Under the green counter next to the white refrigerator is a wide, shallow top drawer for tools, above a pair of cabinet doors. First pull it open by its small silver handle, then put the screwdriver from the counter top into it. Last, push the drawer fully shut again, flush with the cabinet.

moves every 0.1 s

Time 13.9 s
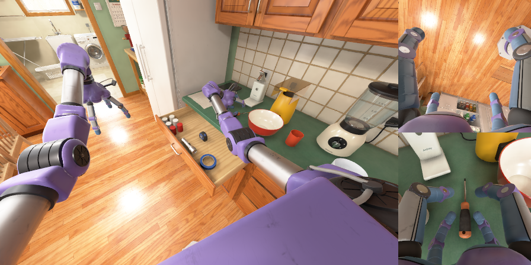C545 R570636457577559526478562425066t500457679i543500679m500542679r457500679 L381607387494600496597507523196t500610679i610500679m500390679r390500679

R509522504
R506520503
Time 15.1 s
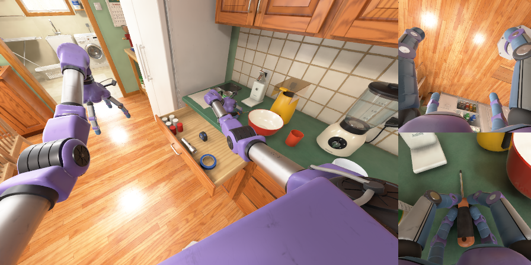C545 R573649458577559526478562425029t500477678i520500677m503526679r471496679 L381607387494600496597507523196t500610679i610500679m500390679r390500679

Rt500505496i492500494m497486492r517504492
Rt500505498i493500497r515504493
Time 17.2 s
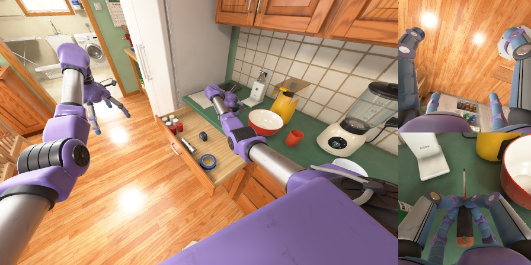C545 R573639458577559526478562425021t500483674i513500672m506524677r478493676 L381607387494600496597507523196t500610679i610500679m500390679r390500679

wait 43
R486500500500496500500
R470500499501493500500
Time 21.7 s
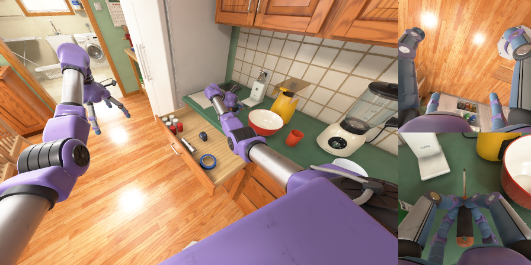C545 R571639458576559527479562424021t500483674i513500672m506524677r478493676 L381607387494600496597507523196t500610679i610500679m500390679r390500679

R457500497501490500500
R453500497501488501500
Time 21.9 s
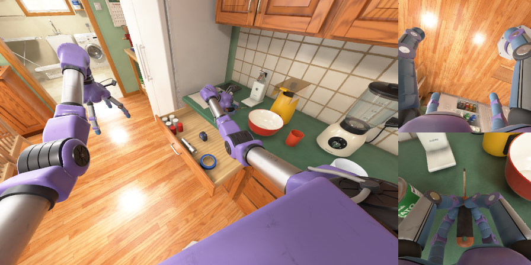C545 R562639458574559533484562423021t500483674i513500672m506524677r478493676 L381607387494600496597507523196t500610679i610500679m500390679r390500679

R450499496501487501500
R448498495502486501500
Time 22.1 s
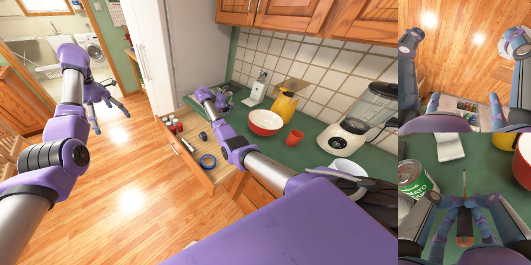C545 R552639457570559540491563423021t500483674i513500672m506524677r478493676 L381607387494600496597507523196t500610679i610500679m500390679r390500679

R446499494501486501500
R447499494501486501500
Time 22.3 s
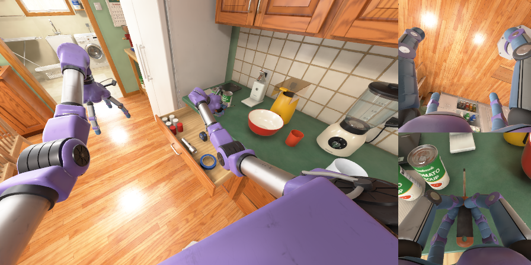C545 R543639457566559546497563423021t500483674i513500672m506524677r478493676 L381607387494600496597507523196t500610679i610500679m500390679r390500679

R447498495501486502500
R447499495501486502500
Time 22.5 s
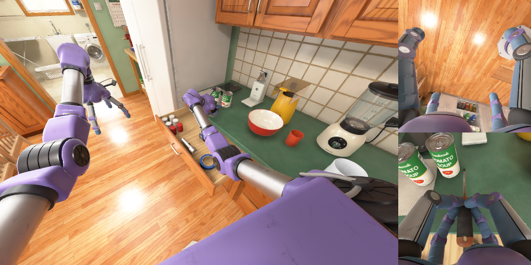C545 R529638455559560554506564423021t500483674i513500672m506524677r478493676 L381607387494600496597507523196t500610679i610500679m500390679r390500679

R447498497501485502500
R446499498500485502500
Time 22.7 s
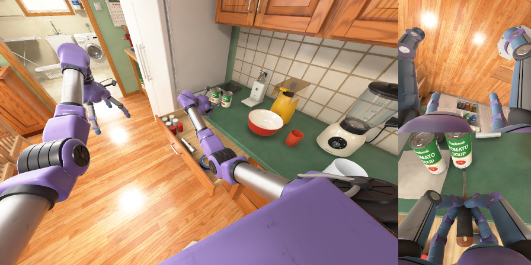C545 R517638455552561560513564425021t500483674i513500672m506524677r478493676 L381607387494600496597507523196t500610679i610500679m500390679r390500679

R447499499500485502500
R447499499499485502500
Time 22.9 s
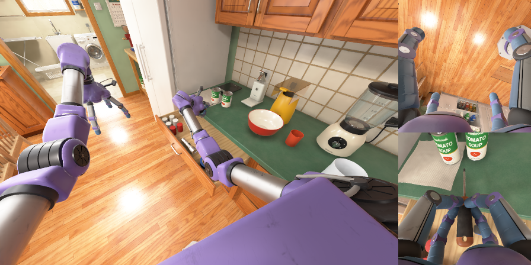C545 R506638455544561565520564426021t500483674i513500672m506524677r478493676 L381607387494600496597507523196t500610679i610500679m500390679r390500679

R447500497499485502500
R447501495499485502500
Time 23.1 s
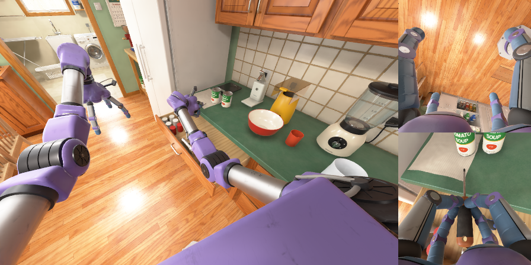C545 R497638455539562568525564427021t500483674i513500672m506524677r478493676 L381607387494600496597507523196t500610679i610500679m500390679r390500679

R449507491498484501500
R453513489498483500500
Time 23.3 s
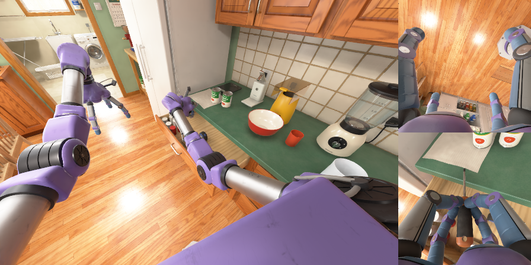C545 R483639453528564572534563430021t500483674i513500672m506524677r478493676 L381607387494600496597507523196t500610679i610500679m500390679r390500679

R466528489498484499500
R481542491498485499500
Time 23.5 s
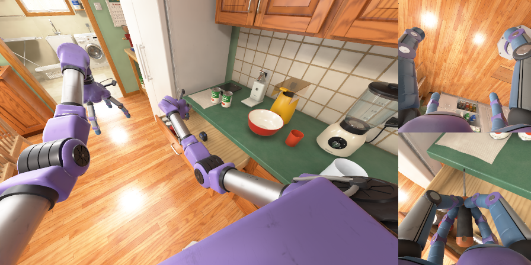C545 R475644450520565574543562434021t500483674i513500672m506524677r478493676 L381607387494600496597507523196t500610679i610500679m500390679r390500679

R497552495499488499500
R507553501501490500500
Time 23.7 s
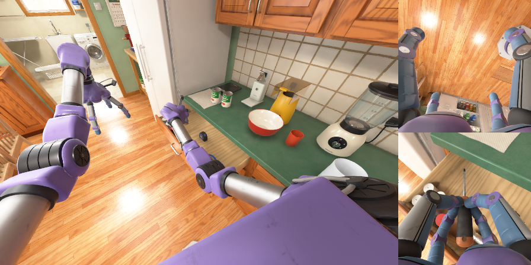C545 R473654449515565574550560437021t500483674i513500672m506524677r478493676 L381607387494600496597507523196t500610679i610500679m500390679r390500679

R513553507503492499500
R515552513504494499500
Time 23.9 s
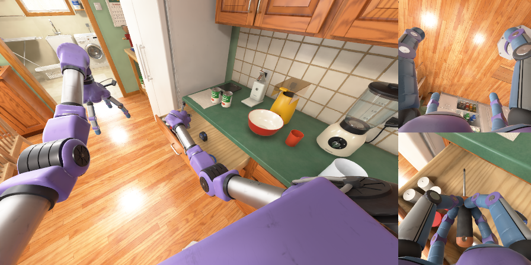C545 R475665451511564576553561441021t500483674i513500672m506524677r478492676 L381607387494600496597507523196t500610679i610500679m500390679r390500679

R515549517505495499500
R514544518505495499500
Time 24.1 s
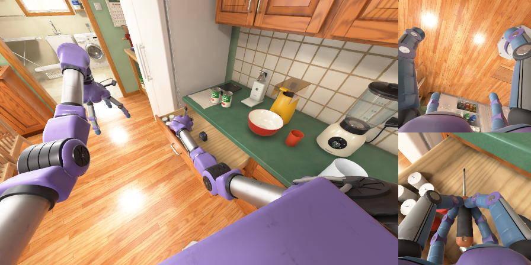C545 R478675454509561578556562445021t500483674i513500672m506524677r478492676 L381607387494600496597507523196t500610679i610500679m500390679r390500679

R511538513
R506533507502498500500
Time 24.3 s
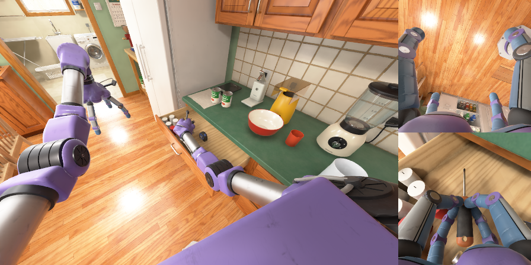C545 R480684457507559580558563448021t500483674i513500672m506524677r478493676 L381607387494600496597507523196t500610679i610500679m500390679r390500679

R503525504
R502519501m496488494r510507496
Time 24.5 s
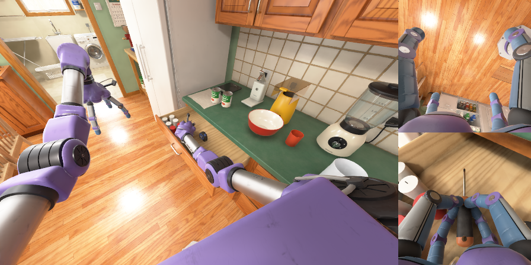C545 R480689458506559581559563449021t500483674i513500672m506524677r478493676 L381607387494600496597507523196t500610679i610500679m500390679r390500679

R501509501t500495501i506500502m496494496r504507498
R501503500t500486504i517500505m496505500r493507501
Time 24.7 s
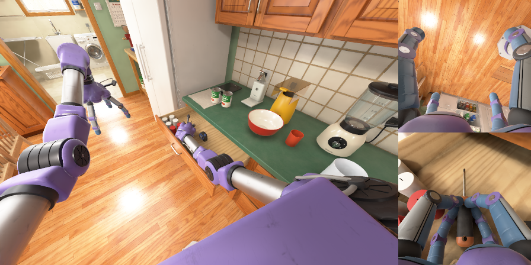C545 R480692458506559581558563449022t500482675i514500673m507524677r478493676 L381607387494600496597507523196t500610679i610500679m500390679r390500679

R501497501t500481504i523500506m496513501r485507502
R501496500t500485503i519500504m496513501r485504502
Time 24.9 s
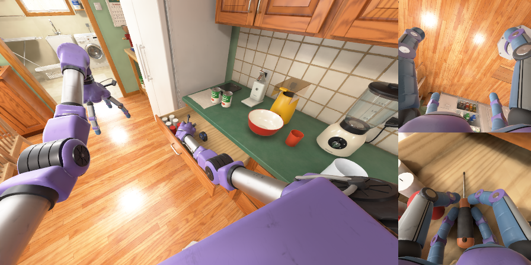C545 R480691458506559581558564449040t500471678i527500677m504530678r471498678 L381607387494600496597507523196t500610679i610500679m500390679r390500679

Ri511500502m495510501r488503501
R500499499m497504501r495501501
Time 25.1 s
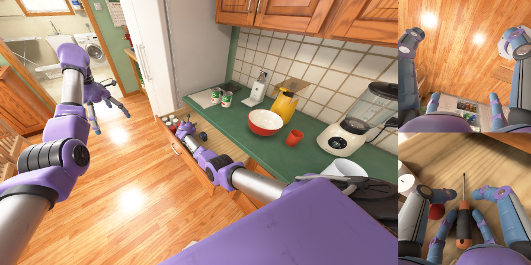C545 R480690458506559581558564450052t500464679i535500678m502536678r464499678 L381607387494600496597507523196t500610679i610500679m500390679r390500679

Rt500499500r500501500
hold
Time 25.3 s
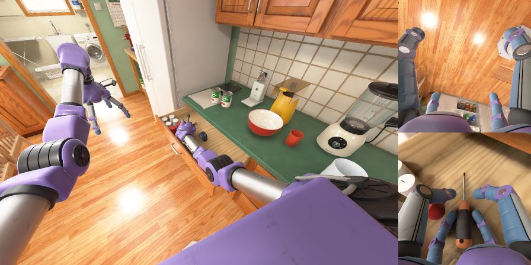C545 R480690458506559581558563449055t500463679i537500678m501537679r462500679 L381607387494600496597507523196t500610679i610500679m500390679r390500679

Rm498501500
R500494500
R500483500
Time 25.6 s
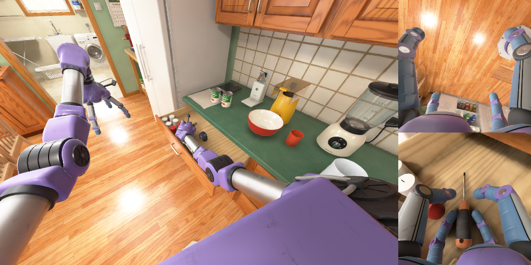C545 R480689458506559581559563449055t500462679i537500678m500538679r462500679 L381607387494600496597507523196t500610679i610500679m500390679r390500679

R498469498500501501500
R496457494498503501500
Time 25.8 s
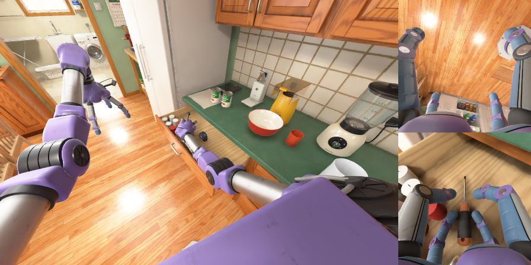C545 R480683458506559581558564449056t500462679i537500678m499538679r462500679 L381607387494600496597507523196t500610679i610500679m500390679r390500679

R488453492496504502500t500488500i513500500m501512500r488500500
R475454493496504503500t500476500i524500500m501524500r476500500
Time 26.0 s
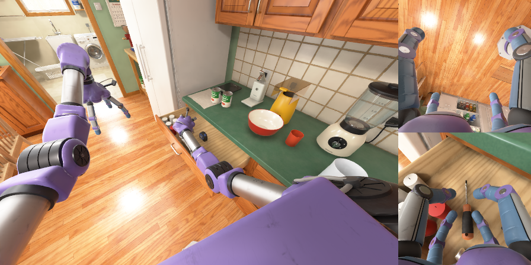C545 R478674456507561579556563446061t500460679i540500679m499540679r460500679 L381607387494600496597507523196t500610679i610500679m500390679r390500679

R464461494496503503500t500471500i530500500m501530500r470500500
R455468495496502504500
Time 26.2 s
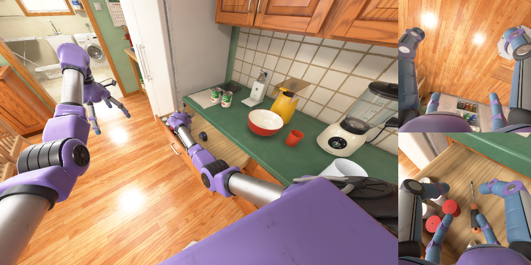C545 R471665454507563577553563443099t500440679i558500679m500558679r442500679 L381607387494600496597507523196t500610679i610500679m500390679r390500679

R450475494496501504500t500490500m500511500
R448480491495500504500
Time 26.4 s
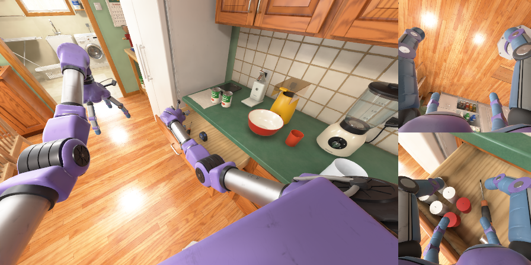C545 R461660453506566575551563441117t500431679i568500679m500569679r432500679 L381607387494600496597507523196t500610679i610500679m500390679r390500679

R447483488494499505500
R448486486492498505500
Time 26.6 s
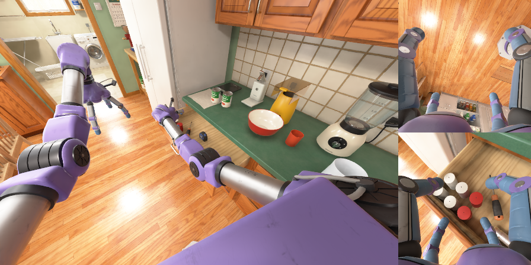C545 R450657450504569573549562439119t500430679i569500679m500569679r431500679 L381607387494600496597507523196t500610679i610500679m500390679r390500679

R451493483491497506500
R454503480490497507500
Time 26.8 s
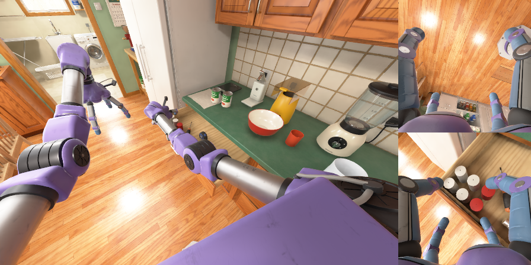C545 R441655448501572569548561437119t500430679i569500679m500569679r431500679 L381607387494600496597507523196t500610679i610500679m500390679r390500679

R466516481492497507500
R482525487495497505500
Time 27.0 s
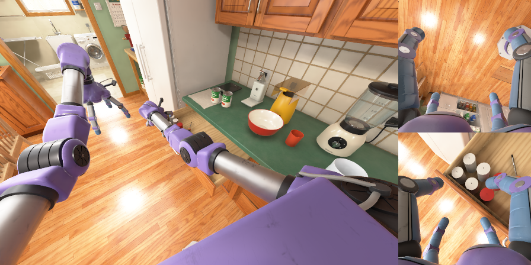C545 R431657442495577564546559433119t500430679i569500679m500569679r431500679 L381607387494600496597507523196t500610679i610500679m500390679r390500679

R496526492498498503500
R500513498499499502500
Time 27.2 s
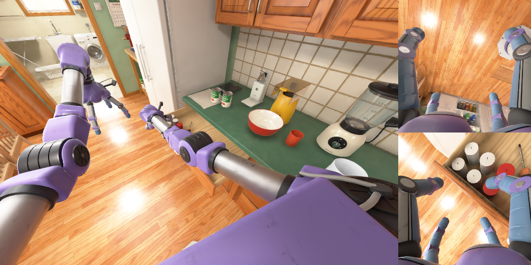C545 R430663440492578562546558433119t500430679i569500679m500569679r431500679 L381607387494600496597507523196t500610679i610500679m500390679r390500679

hold
R500500501
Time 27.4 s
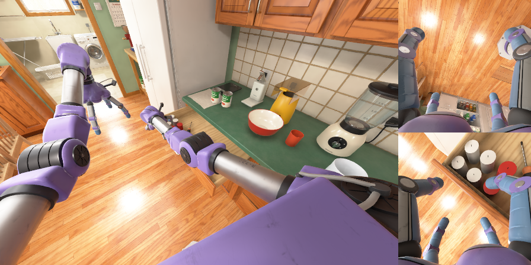C545 R429664440492578562545558433119t500430679i569500679m500569679r431500679 L381607387494600496597507523196t500610679i610500679m500390679r390500679

hold
hold
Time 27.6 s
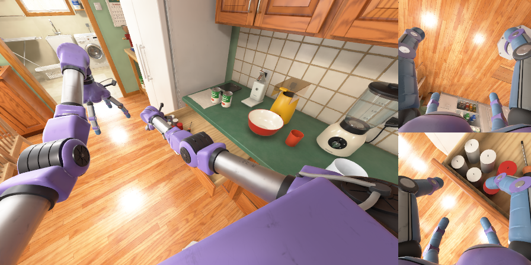C545 R430664440491578562545558433119t500430679i569500679m500569679r431500679 L381607387494600496597507523196t500610679i610500679m500390679r390500679

R504499502501501499500
R508500505503501498500
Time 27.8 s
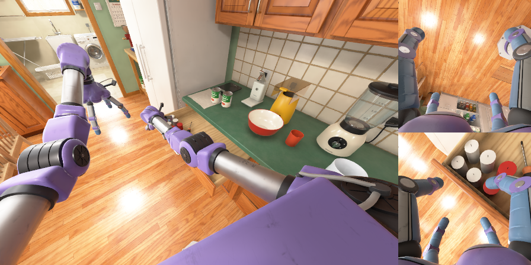C545 R430664441492578562545558433119t500430679i569500679m500569679r431500679 L381607387494600496597507523196t500610679i610500679m500390679r390500679

R511500508504501496500
R514501509505501495500
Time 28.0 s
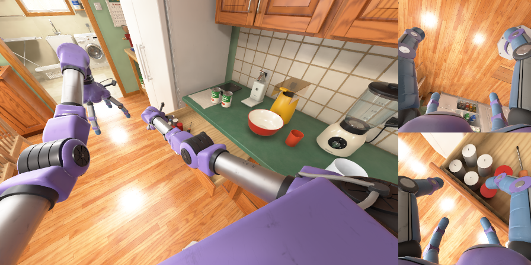C545 R432664442494576564546559434119t500430679i569500679m499569679r431500679 L381607387494600496597507523196t500610679i610500679m500390679r390500679

R518499512507501495500
R524501516508501494500m505499500
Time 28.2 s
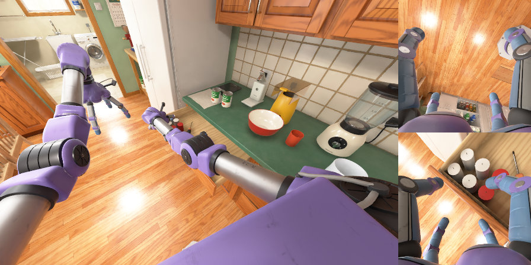C545 R435664444497574567547560436120t500430679i569500679m493570678r431500679 L381607387494600496597507523196t500610679i610500679m500390679r390500679

R529501520510502493500m506500500
R531501522511501492500 L500500500
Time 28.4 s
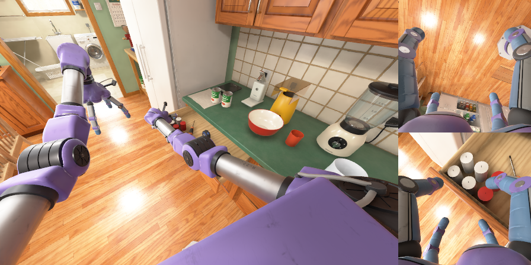C545 R439664447500571570548561438120t500430679i569500679m493570678r431500679 L381607387494600496597507523196t500610679i610500679m500390679r390500679

R535501523512501492500m507499500
R538500525513501492500m508500501
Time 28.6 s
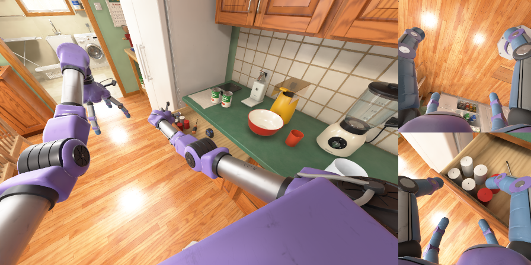C545 R447664452505564576551564442121t500430679i569500679m493571678r431500679 L381607387494600496597507523196t500610679i610500679m500390679r390500679

R542500527514500492500m509499501 L500501500
R543500528514499492500m510499501
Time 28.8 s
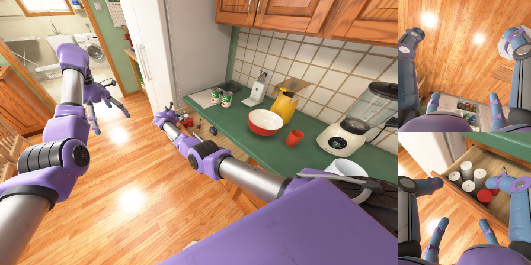C545 R455664458509557582554566448121t500430679i569500679m494571678r431500679 L381607387494600496597507523196t500610679i610500679m500390679r390500679

R543500527514499492500m511498501
R540500525513498493500m511498501
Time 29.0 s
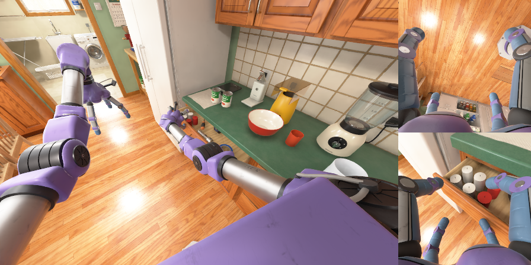C545 R464663463511549586557568454120t500430679i569500679m496570679r431500679 L381607387494600496597507523196t500610679i610500679m500390679r390500679

R537500523511497495500m512498500
R534500521510497496500m510499500
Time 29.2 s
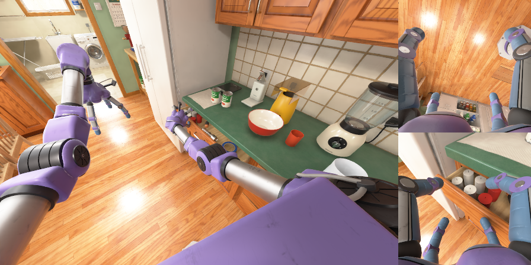C545 R469663467511544589559569459120t500430679i569500679m499570679r431500679 L381607387494600496597507523196t500610679i610500679m500390679r390500679

R530499518509497496500
R527499516507496496500
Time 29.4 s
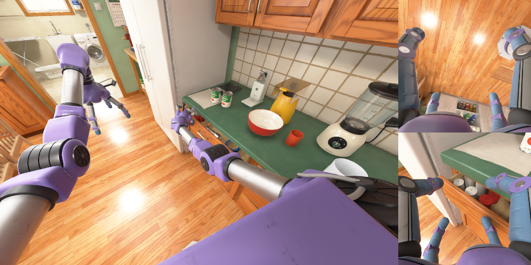C545 R477663472510537592562570465119t500430679i569500679m504569679r431500679 L381607387494600496597507523196t500610679i610500679m500390679r390500679

R524500514505497497500m504501500
R520500512504497498500m503501500
